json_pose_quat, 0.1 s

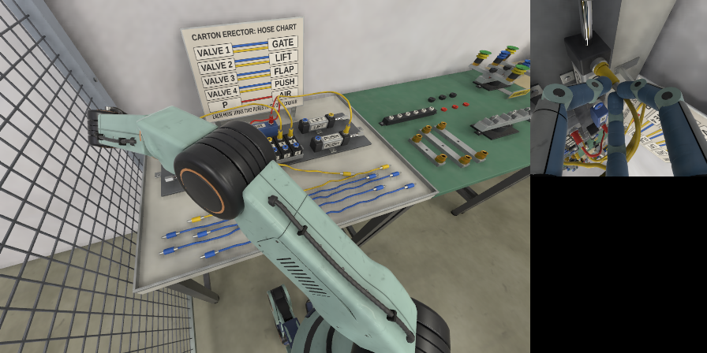R 625 314 106, 60 -41 -69, 62 -30 72, 6, tips 0 -17 146, 6 3 143, -9 1 145. Base. Head -17 53. Camera 52 188 553, 58 -18 -80, -29 -96 0
{"arm": {"position": [0.625, 0.314, 0.106], "rotation": [0.358, 0.787, 0.473, 0.168], "gripper": 0.006, "thumb": [0.000, -0.017, 0.146], "index": [0.006, 0.003, 0.143], "middle": [-0.009, 0.001, 0.145]}, "base": [0.000, 0.000, 0.000], "head": [-0.297, 0.923]}

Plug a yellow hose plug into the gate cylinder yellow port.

{"arm": {"position": [0.622, 0.316, 0.109], "rotation": [0.359, 0.787, 0.473, 0.168], "gripper": 0.018, "thumb": [0.000, -0.015, 0.146], "index": [0.017, 0.009, 0.147], "middle": [-0.015, 0.010, 0.147]}}
